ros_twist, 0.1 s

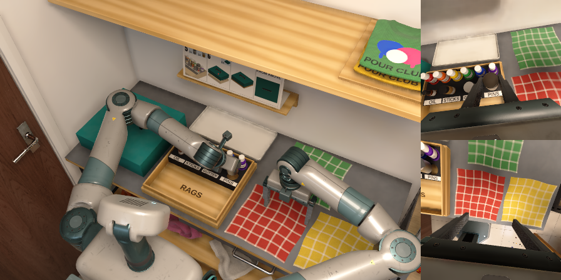R 476 -216 195, 0 0 -100, 0 -100 0, 128. L 610 58 126, 57 0 -82, 0 -100 0, 43. Base. Camera -209 -431 1404, 52 37 -77, 51 -86 -7

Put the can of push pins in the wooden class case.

right_twist: {linear: {x: 0.000, y: 0.000, z: 0.000}, angular: {x: 0.00, y: 0.00, z: 0.00}}
right_gripper: {position: 0.128}
left_twist: {linear: {x: 0.002, y: 0.001, z: -0.036}, angular: {x: 0.00, y: 0.00, z: 0.00}}
left_gripper: {position: 0.041}
cmd_vel: {linear: {x: 0.000, y: 0.000}, angular: {z: 0.00}}
